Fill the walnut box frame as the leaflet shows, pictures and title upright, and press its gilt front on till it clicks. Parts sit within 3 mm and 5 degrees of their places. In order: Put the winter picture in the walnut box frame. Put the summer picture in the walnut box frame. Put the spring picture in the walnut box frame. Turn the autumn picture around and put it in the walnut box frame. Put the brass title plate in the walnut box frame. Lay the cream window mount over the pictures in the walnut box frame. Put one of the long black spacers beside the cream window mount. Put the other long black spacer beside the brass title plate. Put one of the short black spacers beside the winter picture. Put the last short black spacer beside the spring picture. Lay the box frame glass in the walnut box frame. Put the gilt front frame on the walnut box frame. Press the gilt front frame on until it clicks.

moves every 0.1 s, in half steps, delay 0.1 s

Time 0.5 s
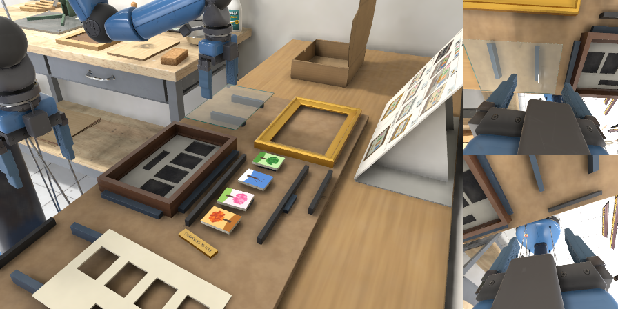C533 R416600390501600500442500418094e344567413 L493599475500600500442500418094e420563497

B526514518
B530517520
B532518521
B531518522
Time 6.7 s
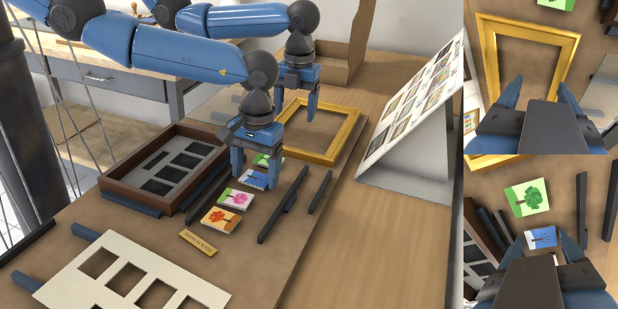C533 R512620408500600500586500449073e437536412 L538610459500600499412500547073e465553490

hold
hold
hold
hold
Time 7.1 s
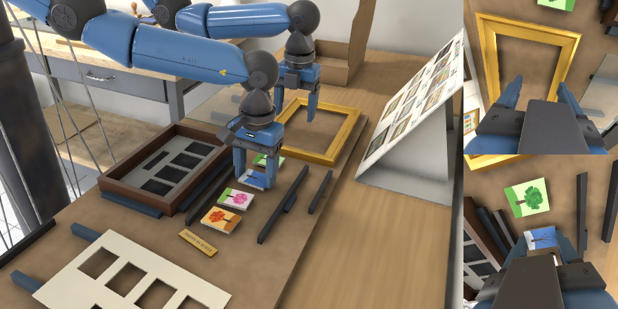C533 R512620408500600500586500449059e437535412 L539610459500600499412500547073e465553490

hold
R500500500500500500492
hold
hold
R500490500
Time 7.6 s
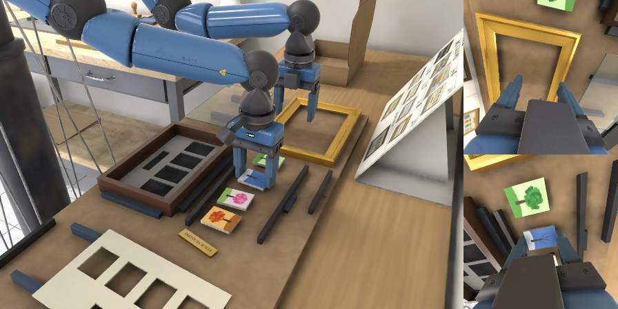C533 R512620408500600500586500449059e437535412 L539610459500600499412500547073e465553490

R500478500
R498462500
R494454501
R481464498502500500500
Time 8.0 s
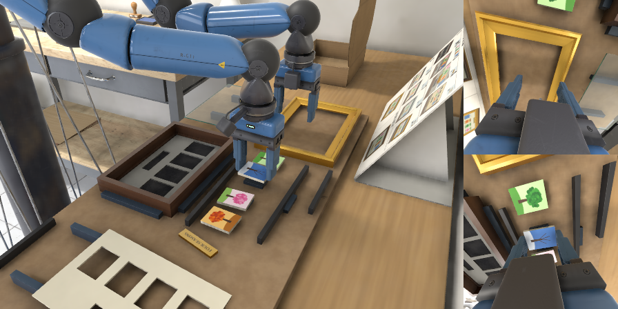C533 R512614408500600500586500449059e435538412 L539610459500600499412500547073e465553490

R464482496
R437496491502498498500
R413500488
R399500487502498498500
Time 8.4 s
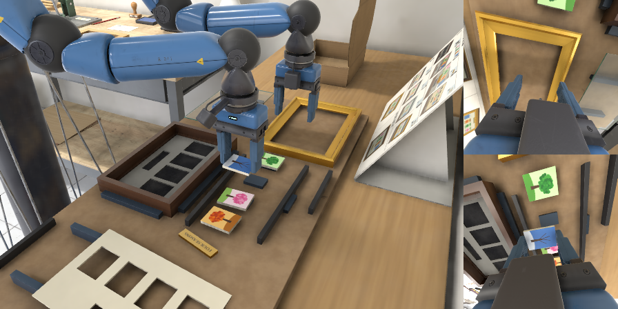C533 R502611407502600501587499450059e424549412 L539610459500600499412500547073e465553490

R393500487502496498500
R390502485
R393502487502498500500
R399502487502496498500
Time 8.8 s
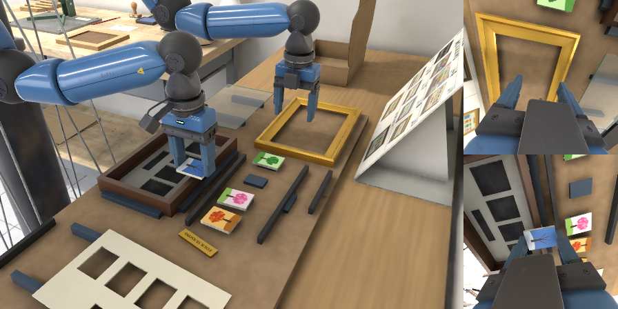C533 R479610404504600502587497452059e401564412 L538610459500600499412500547073e465553490

R409504487
R437516491500498500500
R466528495
R487534499
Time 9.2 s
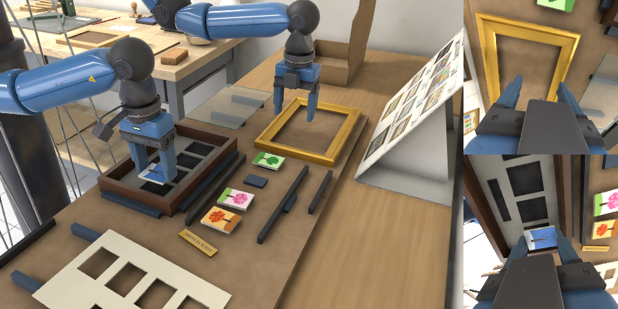C533 R462612402506600502588496454059e383570413 L538610459500600499412500547073e465553490

R496534501
R500522500
R500506500
hold
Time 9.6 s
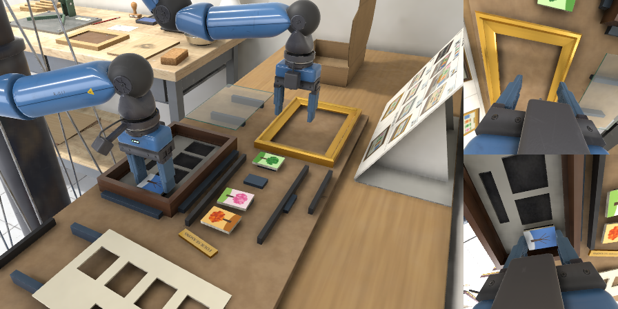C533 R462618402505600502588497454059e380570414 L539610459500600499412500547073e465553490

hold
hold
hold
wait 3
R500500500500500498500
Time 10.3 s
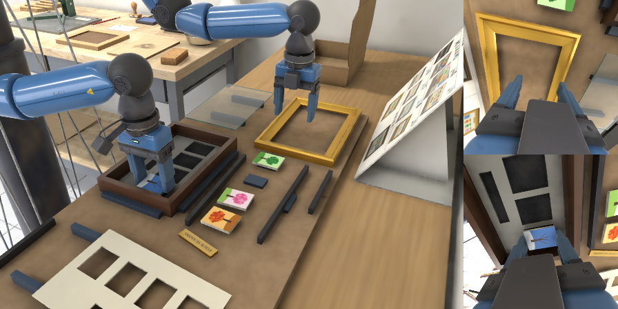C533 R461618402505600502588496454059e380570414 L539610459500600499412500547073e465553490

R500504498
R500508498498500498500
R500508500
R498506502
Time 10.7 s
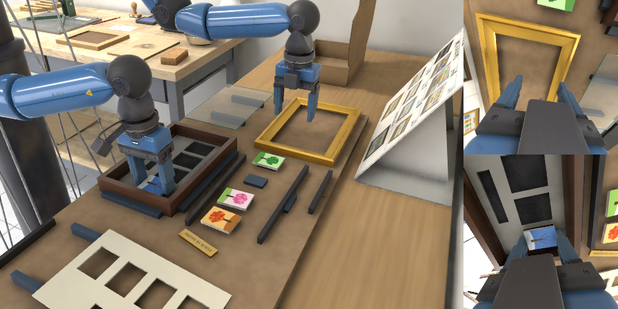C533 R461619401506600502588495454059e380570414 L538610459500600499412500547073e465553490

R498502500
R496500499
R496500499498500502500
R498502498497500507500
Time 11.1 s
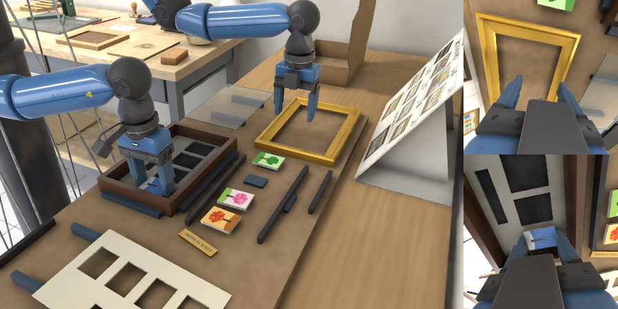C533 R461620402506600501588495454059e379570414 L539610459500600499412500547073e465553490

R500502500498500509500
R502502500497500507510
R502502500
hold
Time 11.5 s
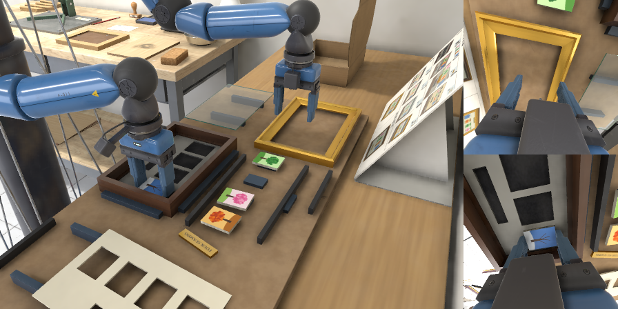C533 R461620401501600499589499454059e382570414 L539610459500600499412500547073e465553490

hold
hold
hold
R498488500 L494500489
R498474500 L486500472
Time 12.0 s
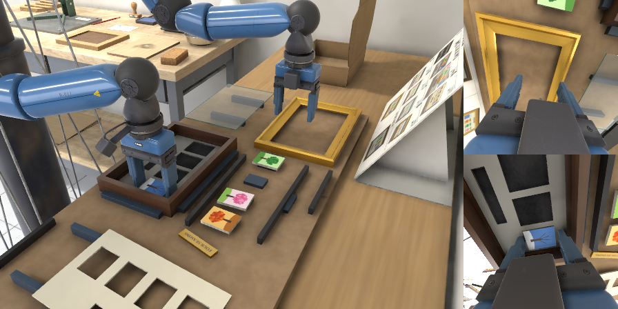C533 R461620401501600499589499454068e382570414 L539610459500600499412500547073e465553490

R500458498 L471498443
R505452493 L458498419
R517466468 L451498406
R532486440500502502500 L450500404
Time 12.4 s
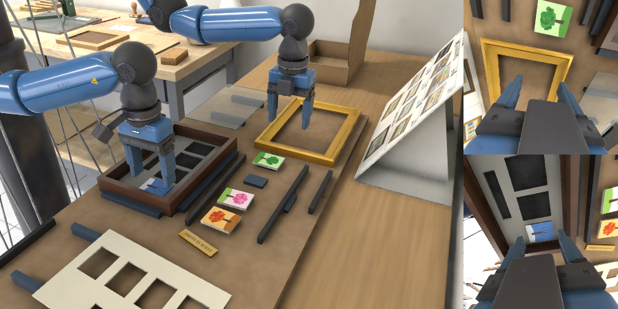C533 R461613401501600499589498454069e383569413 L533610447500600500412500547073e462553486

R542496421 L454502410
R548498410500502500500 L460504421
R551500405500504500500 L474514448
R551500405 L487524478
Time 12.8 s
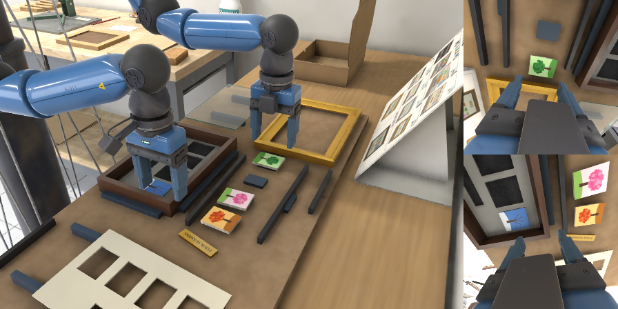C533 R470611384500600500588500453069e394566407 L522611428500600500412500547073e459552477

R549498405498502500500 L497522495
R548496410498502500500 L500514500
R539498426500502500500
R526498449 L500502500
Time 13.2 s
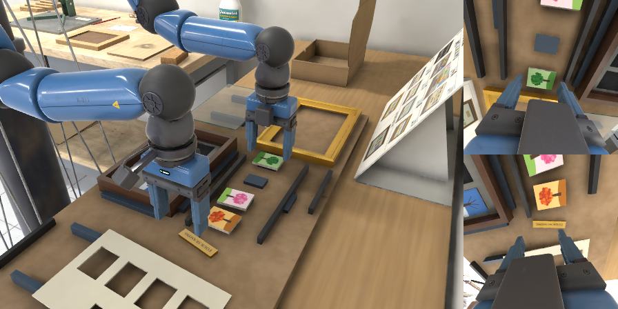C533 R480611364499600500587501451069e408558397 L521615425500600500412500547073e459551476

R513498475
R505498493
hold
hold
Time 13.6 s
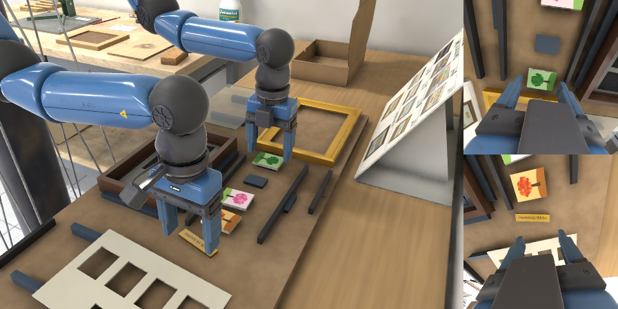C533 R484611356499600500587501450069e413553392 L521616425500600500412500547073e459551476

hold
hold
hold
hold
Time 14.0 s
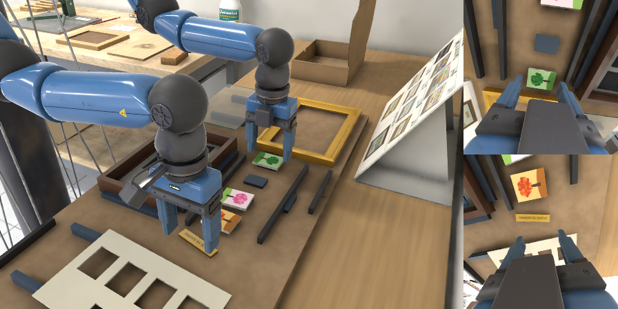C533 R484611357499600500587500450069e413554392 L521616425500600499412500547073e459551476

L498504500
L498510500502500500500
L498518502
L500522500
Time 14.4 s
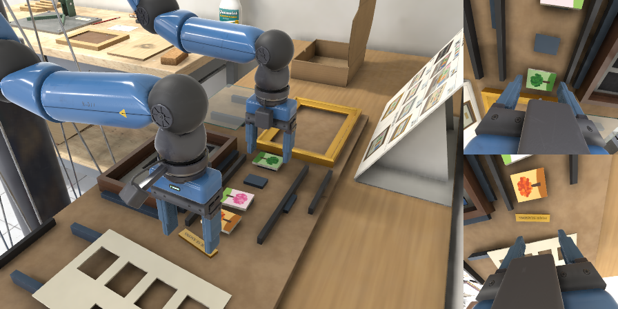C533 R484611357500600500587500450069e413554392 L521617425500600500412500547073e459551475

L500516500
L500506500
hold
hold
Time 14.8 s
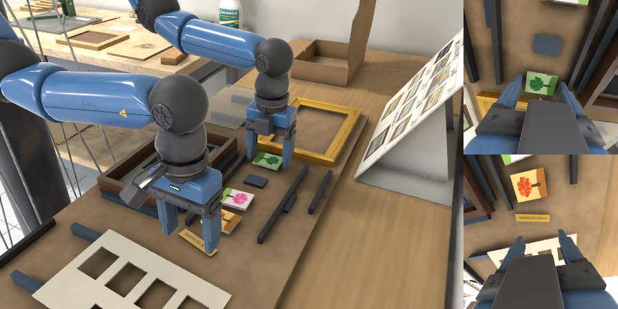C533 R484611357499600500587500450069e413554392 L521620425500600500412500547073e459550475

L500500500500500500481
L500500500
hold
hold
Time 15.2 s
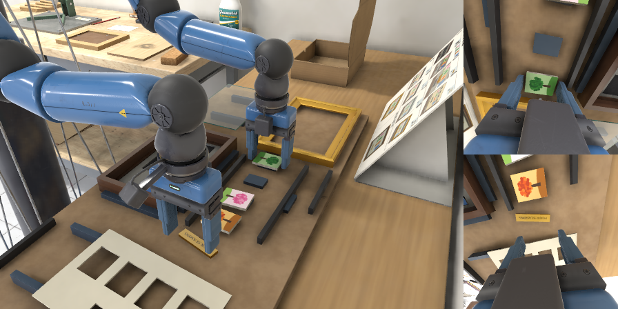C533 R484611357500600500587500450069e413554392 L521620425500600500412500547062e459550475

hold
hold
L500498500500500500492
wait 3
L498490500
L498478500
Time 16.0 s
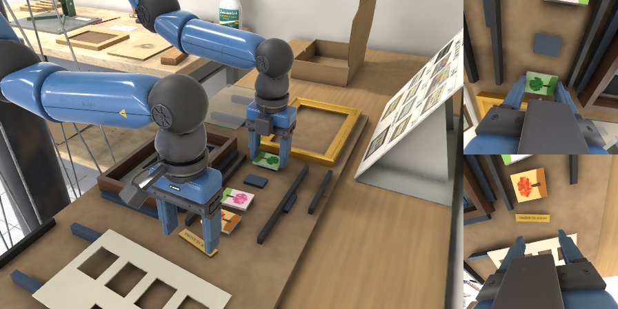C533 R484611357500600500587500450069e413554392 L521620425500600500412500547059e459550475

L500462500
L498452500
L484464501
L464482502498500500500
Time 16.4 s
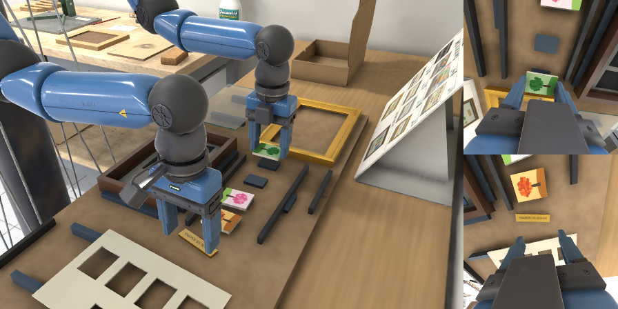C533 R484611357499600500587500450069e413554392 L521613425500600500412500547059e459551476

L435494502
L410498501496500501500
L396500502496500501500
L390500504496500499500
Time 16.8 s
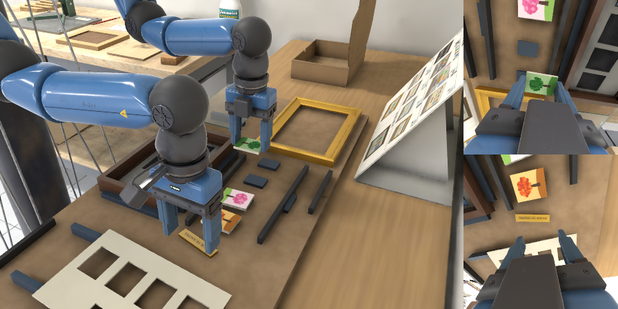C533 R484611357499600500587500450069e413554392 L507610425500600498412501547059e449559480

L390502504
L394502503496500501500
L413504503
L435510502
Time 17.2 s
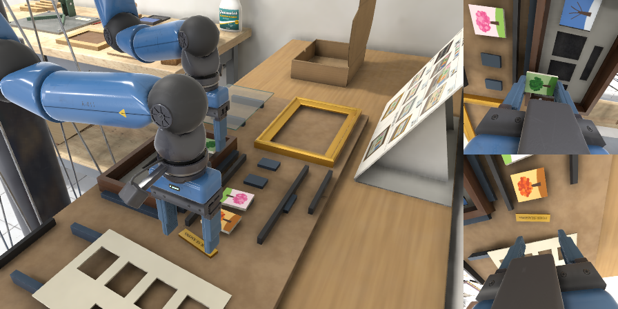C533 R484611357499600500587500450069e413554392 L484610426501600495412504547059e433567489

L463524500
L485536499498500500500
L496534501
L500520500
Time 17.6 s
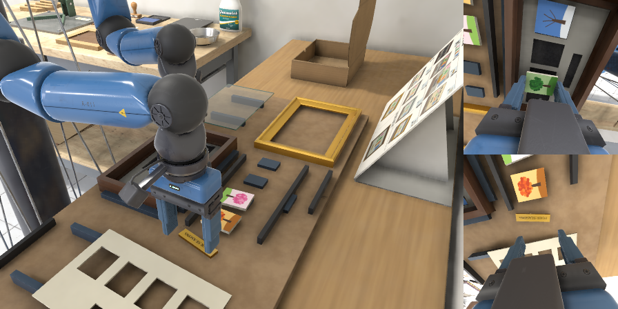C533 R484611357500600500587500450069e413554392 L474615426501600495412503547059e428569494

hold
L500500500
hold
hold
hold
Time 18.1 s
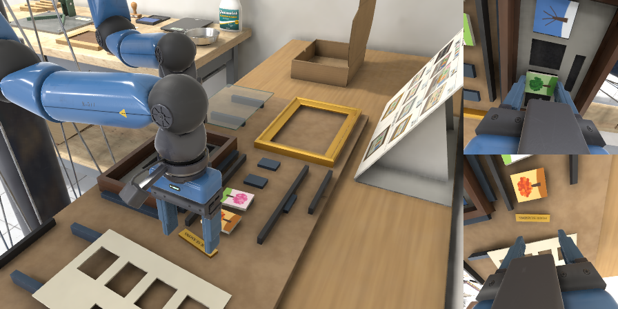C533 R484611357500600500587500450069e413554392 L474618426501600494412504547059e427569494

hold
L500500500502500502500
L500504502
L500508500
L498510500
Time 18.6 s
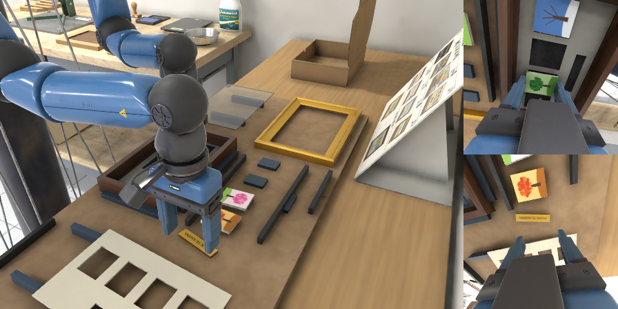C533 R484611357500600500587500450069e413554392 L475618427500600495412503547059e428569494

L498506500
L499504504
hold
L498500502502500500500
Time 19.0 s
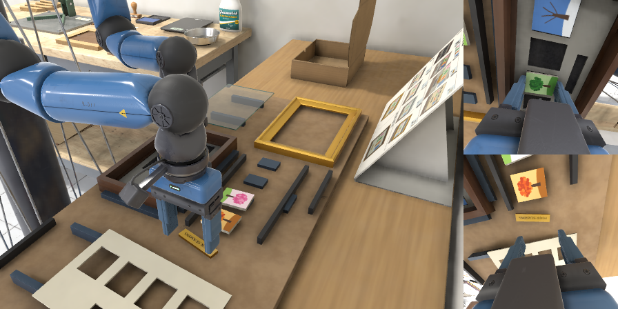C533 R484611357500600500587500450069e413554392 L474620427500600495412503547059e427569494

L498500502506500501500
L500502500509500502500
L500504500509500502510
hold
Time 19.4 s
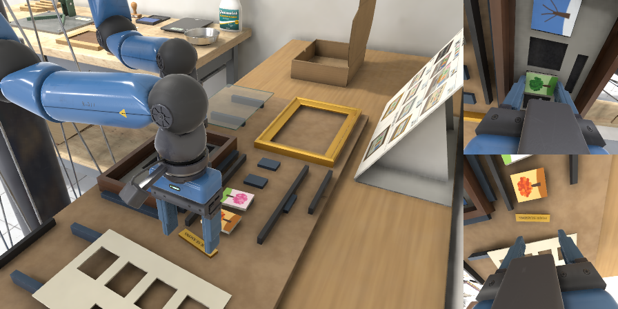C533 R484611357500600500587500450069e413554392 L474620427499600500412500547059e428568493

hold
hold
hold
hold
R507500513500500500497 L500488500
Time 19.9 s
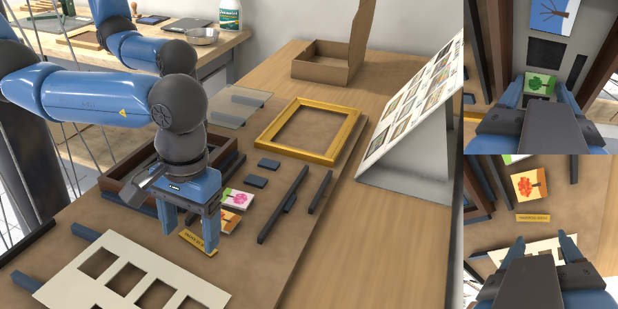C533 R484611357500600500587500450069e413554392 L474620427499600501412499547069e429568492

R515500530500498500500 L500474500
R529500557500496500500 L502458502
R540498581500494500500 L504452509500496500500
R545498594500492500500 L514466534500482500500
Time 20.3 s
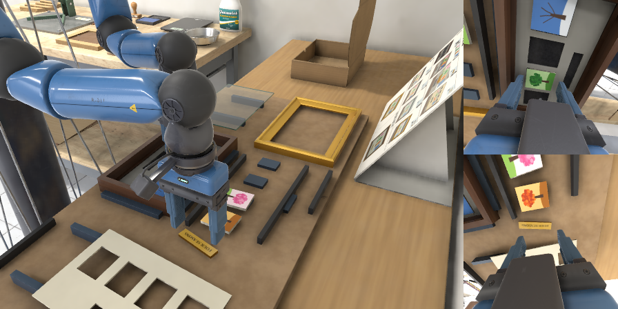C533 R487611363499600500587500452066e414553395 L474615427499600501412499547069e429568491

R548500596500492500500 L523486560500468500500
R547500594500492500500 L534496583498456500500
R542502587500492500500 L539500596498448502500
R527512560 L540500600498446502500
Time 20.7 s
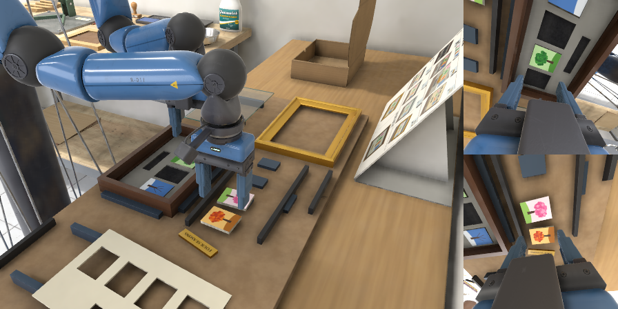C533 R498611384499600500590501457066e421550403 L479611439499600500404499526069e428569497

R513522530 L540500600498446502500
R504522509 L542500599500446502500
R500518500502498498500 L542500597500446502500
R500510498 L540500598500446502500
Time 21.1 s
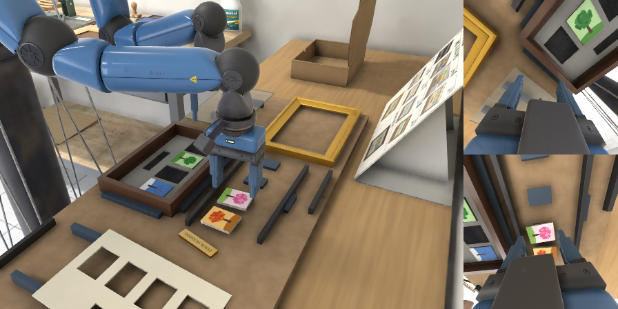C533 R502615393499600499591501459066e424548406 L489611461497600497401497485069e425571505

R498504500500500500500 L540500600500448502500
L543500601500446502500
L543500601500446502500
L543500601501446504500
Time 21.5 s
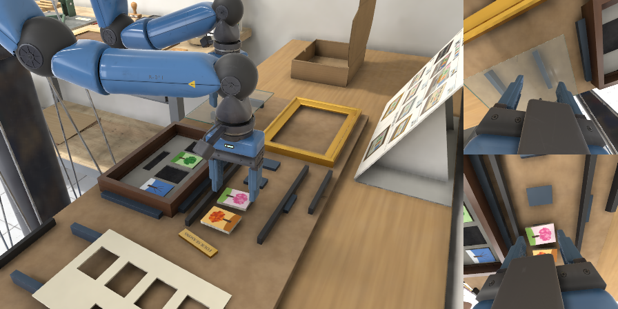C533 R502616392500600500591500459066e424548406 L498611483497600495415495447069e425571508

L542500599501448504500
L540500591501452504500
L534500579500458502500
L523500548500472502500
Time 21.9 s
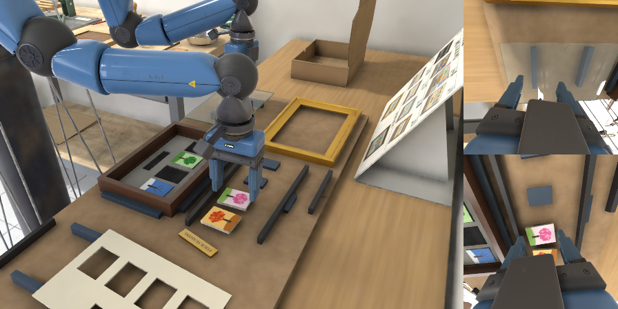C533 R502616392500600500591500459066e424548406 L507611504496600493442492419069e431570511

R500498500 L511500520502488500500
L503498505
hold
hold
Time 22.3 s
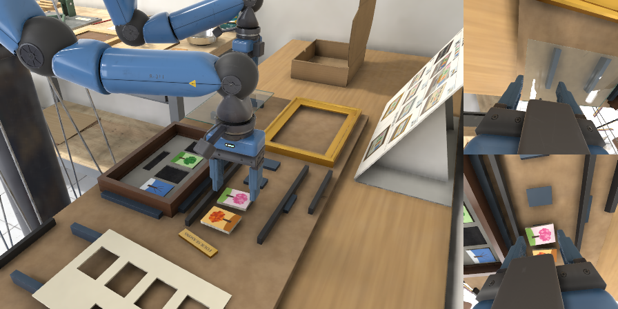C533 R502616393500600500591500459066e424548406 L510611511496600493454492412069e434569513

R500500500
hold
hold
hold
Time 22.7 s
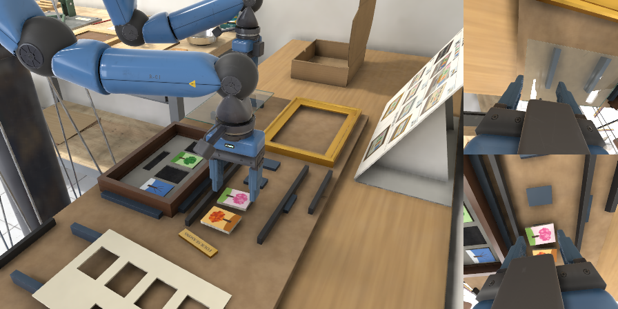C533 R502616392500600500591500459066e424548406 L510611511497600493453492412069e434569512

R500500500
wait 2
R500504500
R500508498
R500516498
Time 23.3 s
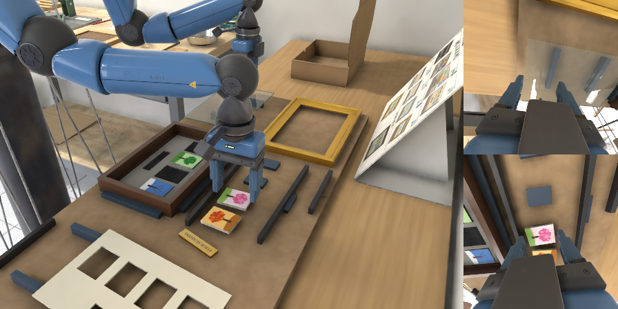C533 R502617392500600500591500459066e424548406 L510611511497600493453492412069e434569512

R498520500
R500514500
hold
hold
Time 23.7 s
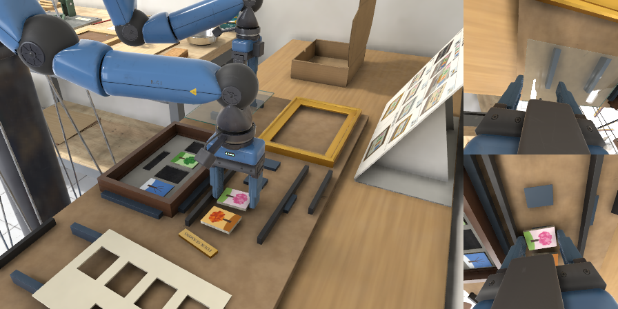C533 R502620392500600500591500459066e425548406 L510611511497600493453492412069e434569512

R500500500500500500488
R498500500
hold
hold
hold
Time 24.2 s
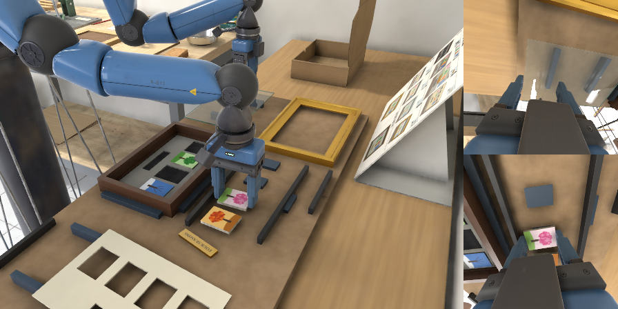C533 R502620392499600500591500459059e425548406 L510611511497600493453492412069e434569512

hold
R500500500500500500492
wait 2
R500490500
R500478500
R500462500
R497452503
